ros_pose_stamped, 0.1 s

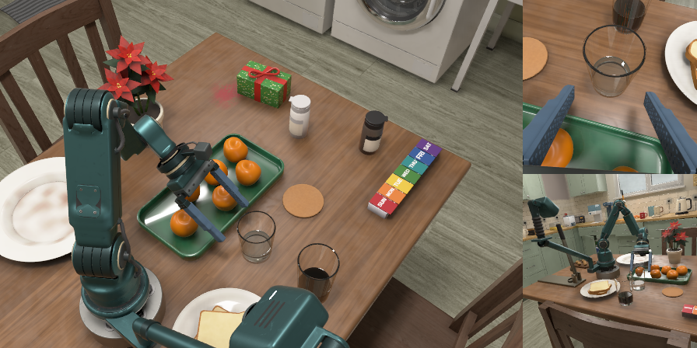R 241 -53 76, 13 -70 -70, -98 -18 0, 80. Camera -170 -455 917, 49 39 -78, 63 -78 0
pose: {position: {x: 0.2406, y: -0.0535, z: 0.0763}, orientation: {x: 0.710, y: -0.591, z: 0.297, w: 0.244}}
gripper: {position: 0.0800}

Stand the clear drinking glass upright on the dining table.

pose: {position: {x: 0.2449, y: -0.0804, z: 0.0466}, orientation: {x: 0.710, y: -0.591, z: 0.296, w: 0.243}}
